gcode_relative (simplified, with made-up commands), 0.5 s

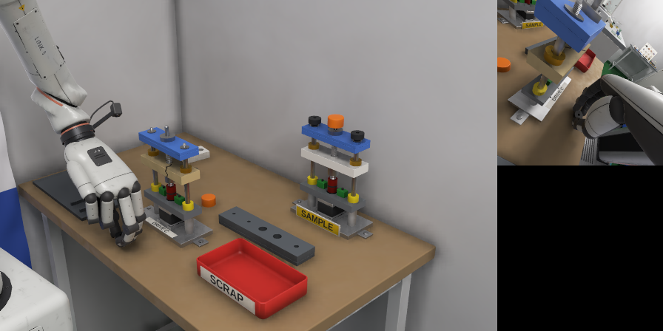R 442 134 21, -1 0 -100, -7 -100 0, 14, tips 20 51 176, 33 85 177, 8 86 177, -15 61 79, -31 60 72. Base. Camera -166 -754 651, 67 61 -42, 66 -75 -1

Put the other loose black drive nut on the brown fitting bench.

G91 G1 X0.3 Y-0.3 Z1.1 A0.0 B0.0 C0.0 S19.3
M100 (thumb) -1.7 -20.9 5.5
M100 (index) 2.8 15.0 4.0
M100 (middle) 0.1 12.9 4.2
